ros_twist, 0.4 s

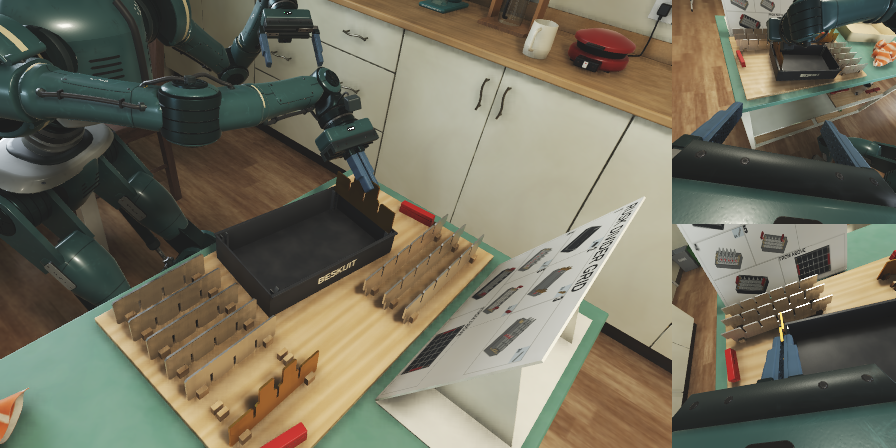R 622 -24 135, 65 -48 -59, -59 -81 1, 3. L 377 256 228, 46 -69 -56, -83 -55 0, 110. Base. Camera 678 -765 633, -11 77 -63, 96 24 12

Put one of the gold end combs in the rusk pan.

right_twist: {linear: {x: 0.001, y: 0.000, z: -0.024}, angular: {x: 0.00, y: 0.00, z: 0.00}}
right_gripper: {position: 0.000}
left_twist: {linear: {x: 0.000, y: 0.000, z: 0.000}, angular: {x: 0.00, y: 0.00, z: 0.00}}
left_gripper: {position: 0.110}
cmd_vel: {linear: {x: 0.000, y: 0.000}, angular: {z: 0.000}}
